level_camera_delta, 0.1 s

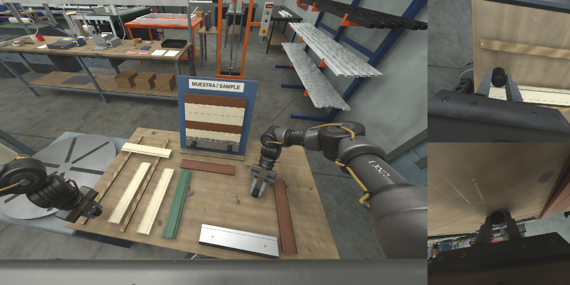R 201 662 271, -33 66 -68, 90 0 -44, 28. L -488 628 175, 0 100 0, 26 0 96, 28. Base. Head 0 49. Camera 680, 0 75 66, 100 0 0

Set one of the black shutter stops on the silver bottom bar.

R500499500500500500472 L500500500500500500472 B500500500
